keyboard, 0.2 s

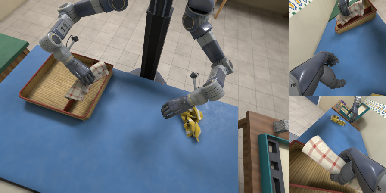R -262 686 443, 1 100 0, 88 -1 -48, 43, tips 18 14 125, 20 73 125, 3 71 126, -12 70 122, -28 67 110. L 198 664 261, 0 100 1, 98 0 20, 60, tips 14 -9 125, 21 -84 125, 4 -84 126, -13 -85 122, -27 -87 109. Base. Camera 817, 8 89 44, 100 -9 0

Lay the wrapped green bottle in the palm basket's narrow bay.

R> a19 f1 w10 q7 x15 L> x1
